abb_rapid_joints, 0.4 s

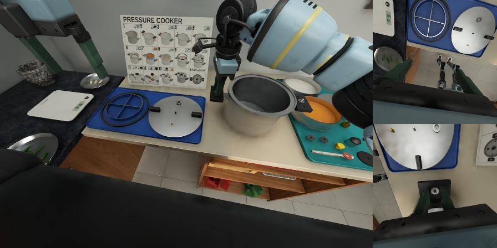R joints 120 10 -83 70 -88 99 -40, 570 -33 133, 1 0 -100, 98 18 1, 27. L joints 147 60 -89 112 117 -110 57, 399 304 270, 0 0 -100, 0 -100 0, 110. Torso joints 423. Base. Camera 178 13 423, 59 11 -80, 18 -98 0
T_ROB_R: MoveAbsJ [120.3,10.2,-83.2,69.6,-88.2,98.6,-40.3], vmax, fine, tool0;
T_ROB_R: g_MoveTo 27.4;
T_ROB_L: MoveAbsJ [147.4,60.2,-89.1,111.8,117.0,-110.3,56.6], vmax, fine, tool0;
T_ROB_L: g_MoveTo 110.0;
Set_torso [423.0];
Set_base [0.0,0.0,0.0];

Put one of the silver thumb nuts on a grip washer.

T_ROB_R: MoveAbsJ [123.2,12.1,-81.4,70.3,-86.1,101.9,-40.9], vmax, fine, tool0;
T_ROB_R: g_MoveTo 33.4;
T_ROB_L: MoveAbsJ [147.4,60.0,-89.1,111.7,117.0,-110.2,56.7], vmax, fine, tool0;
Set_base [0.0,-0.1,0.0];
